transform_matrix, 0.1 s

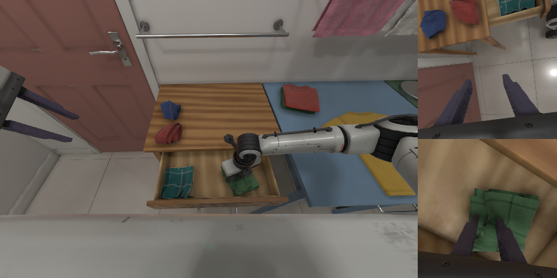R 338 -112 734, -1 0 -100, 39 -92 0, 34. L 392 403 1012, 26 -17 -95, -97 -3 -26, 60. Base. Head 0 56. Camera 141 0 1324, 56 0 -83, 0 -100 0
right matrix: 0.923 0.385 -0.005 0.338 0.385 -0.923 -0.005 -0.112 -0.007 0.003 -1.000 0.734; gripper: 0.034
left matrix: -0.019 -0.966 0.259 0.392 -0.986 -0.025 -0.166 0.403 0.167 -0.258 -0.951 1.012; gripper: 0.060
base: 0.000 0.000 0.000
head: 0.000 0.979

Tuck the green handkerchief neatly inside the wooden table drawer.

right matrix: 0.923 0.386 -0.004 0.338 0.386 -0.923 -0.004 -0.112 -0.005 0.002 -1.000 0.729
left matrix: -0.018 -0.966 0.257 0.392 -0.986 -0.026 -0.167 0.403 0.168 -0.256 -0.952 1.012
head: 0.000 0.976
